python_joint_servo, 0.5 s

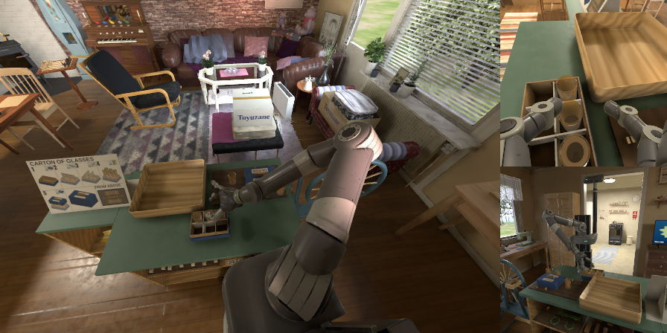R joints 54 66 51 135 -47 -12 48, 500 188 121, 31 73 -61, 93 -38 2, 60, tips 0 -43 175, 30 124 158, 0 41 178, -30 124 157. Torso joints 865. Base. Camera 31 132 914, 63 -19 -75, -29 -96 0
arm.servo_j([0.938, 1.144, 0.892, 2.357, -0.815, -0.203, 0.835])
arm.gripper.move(0.060)
arm.move_thumb(0.000, -0.043, 0.175)
arm.move_index(0.030, 0.124, 0.158)
arm.move_middle(0.000, 0.041, 0.178)
arm.move_ring(-0.030, 0.124, 0.157)
torso.move(0.865)
base.move(0.000, 0.000, 0.000)

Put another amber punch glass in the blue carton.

arm.servo_j([0.792, 0.957, 0.782, 2.436, -0.305, -0.607, 0.930])
arm.gripper.move(0.062)
arm.move_index(0.030, 0.125, 0.157)
arm.move_ring(-0.030, 0.125, 0.157)
